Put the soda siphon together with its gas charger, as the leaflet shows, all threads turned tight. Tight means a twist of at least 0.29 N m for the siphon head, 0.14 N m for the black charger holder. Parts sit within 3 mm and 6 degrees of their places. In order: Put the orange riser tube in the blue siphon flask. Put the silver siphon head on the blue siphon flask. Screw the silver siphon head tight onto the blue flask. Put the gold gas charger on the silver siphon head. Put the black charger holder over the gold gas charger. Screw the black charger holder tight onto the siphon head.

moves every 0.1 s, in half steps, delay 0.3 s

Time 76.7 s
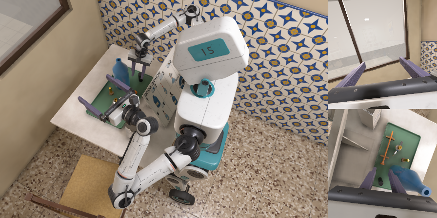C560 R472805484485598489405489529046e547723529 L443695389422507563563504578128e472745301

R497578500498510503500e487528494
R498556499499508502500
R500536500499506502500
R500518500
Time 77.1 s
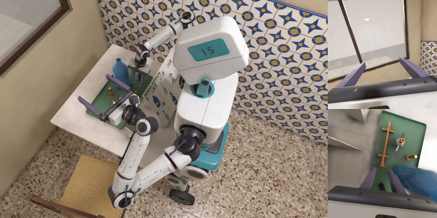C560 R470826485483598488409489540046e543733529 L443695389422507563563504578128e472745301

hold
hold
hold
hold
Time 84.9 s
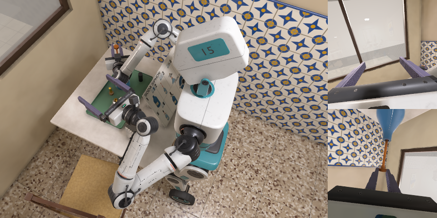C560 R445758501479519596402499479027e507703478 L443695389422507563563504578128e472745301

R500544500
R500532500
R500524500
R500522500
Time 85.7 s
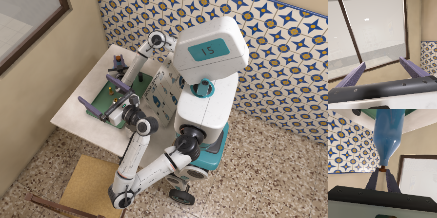C560 R445779501479519596402498479027e502718476 L443695389422507563563504578128e472745301

hold
R500500500500500500519
hold
hold
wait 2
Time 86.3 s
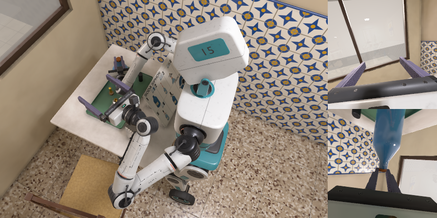C560 R445781501479519596402499479027e501720476 L443695389422507563563504578128e472745301

hold
R500500497
R502494484
R508486468
R513478449498500499500
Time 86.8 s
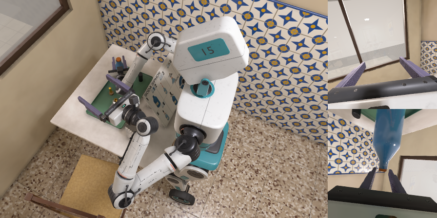C560 R445781501479519596402499479046e501720476 L443695389422507563563504578128e472745301

R513476439496502499516
R507490452484504500500
R500508477474506500500
R495518496467508499500
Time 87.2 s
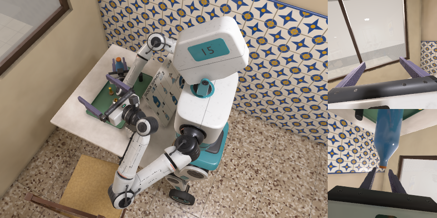C560 R447778495479519596402499479046e501718473 L443695389422507563563504578128e472745301

R492524501462508500500
R491528498462508500500
R493532492463508501500
R493540487463510501500
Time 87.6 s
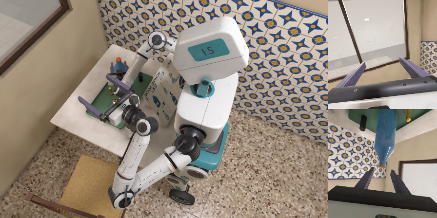C560 R447779488483536592401496483062e502716474 L443695389422507563563504578128e472745301

R492544481463510501500
R493552474464510500500
R494556469464512500500
R493560467462512500500
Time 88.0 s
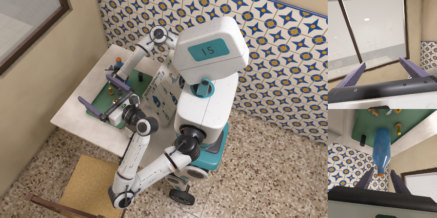C560 R445786487488560579401491492062e504716481 L443695389422507563563504578128e472745301

R492560465463512501500
R492560463463512501500
R492560463463512501500
R492560463463512501500
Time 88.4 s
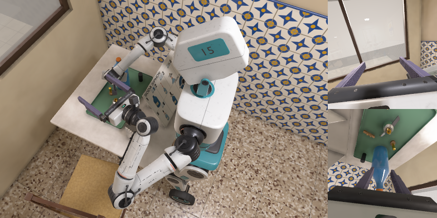C560 R444798480495580560401490504062e504722485 L443695389422507563563504578128e472745301

R491558460463512501500
R491556460463512501500
R492556463464512500500
R492550465469510501500
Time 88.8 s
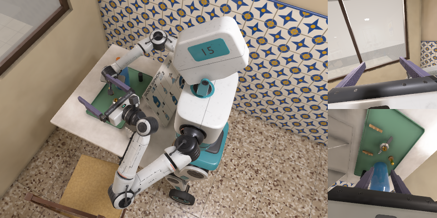C560 R442811472499593537402492516062e504730487 L443695389422507563563504578128e472745301

R492542471473508502500
R493530479480506502500
R496520486486504502500
hold
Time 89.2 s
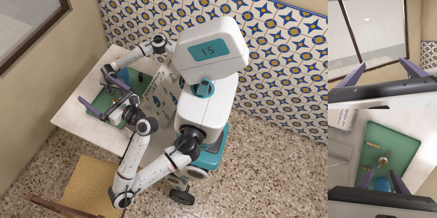C560 R440823464501599512404498526062e505739489 L443695389422507563563504578128e472745301

hold
R500500500500500500500
R500500500
hold
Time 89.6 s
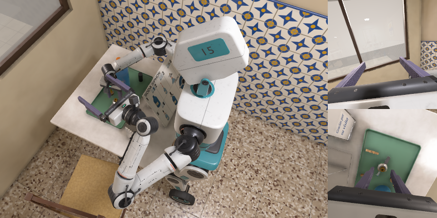C560 R439828460500600501404500529062e506743490 L443695389422507563563504578128e472745301

hold
R500512500
R500526500
R500542500
R500552500
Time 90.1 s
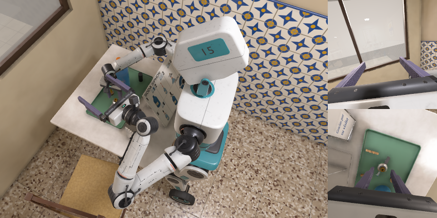C560 R439828460500600501404500530062e506743490 L443695389422507563563504578128e472745301

R500550500
R498542499
R500532500
R499522502
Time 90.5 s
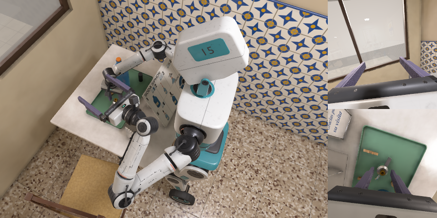C560 R439837460500600501404500530062e505748488 L443695389422507563563504578128e472745301

R499510502
hold
R501500498
R500500500500500500460
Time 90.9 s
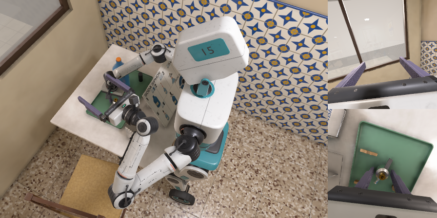C560 R439843461500600501404500530062e505752486 L443695389422507563563504578128e472745301

R500500500500500500460
R500500500500500500460
hold
hold
R500500500500500500460
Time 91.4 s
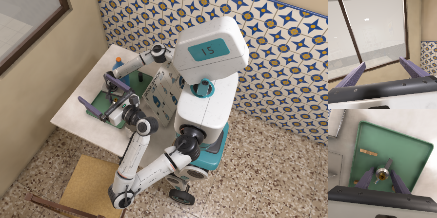C560 R439844460500600501404500529062e505752486 L443695389422507563563504578128e472745301

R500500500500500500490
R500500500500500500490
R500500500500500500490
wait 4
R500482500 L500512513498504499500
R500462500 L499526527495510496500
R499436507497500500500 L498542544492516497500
